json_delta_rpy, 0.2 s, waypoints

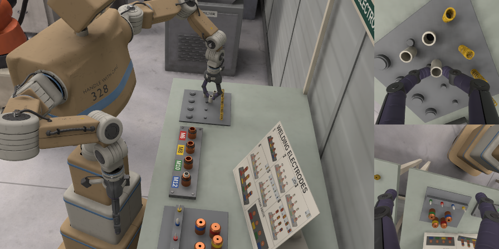R 318 -342 275, 0 0 -100, -50 87 0, 126, tips 0 -74 146, 0 74 147. L 284 562 50, 0 0 -100, 98 -20 0, 15, tips 0 16 145, 0 -16 146. Base. Camera 758 -942 1245, -27 70 -66, 92 39 4

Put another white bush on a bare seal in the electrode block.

{"right": {"position": {"x": -0.4, "y": -0.3, "z": 0.1}, "index": {"index_x": 0.0, "index_y": -0.1, "index_z": 0.0}}, "left": {"position": {"x": 9.0, "y": -59.2, "z": 37.8}, "rotation": {"roll": -0.3, "pitch": 0.1, "yaw": 0.8}, "grip": 0.01, "thumb": {"thumb_x": 0.0, "thumb_y": -6.9, "thumb_z": -2.3}, "index": {"index_x": 0.0, "index_y": 11.1, "index_z": -4.2}}, "base": {"forward": 0.5, "left": -0.1, "turn_left": 0.0}}
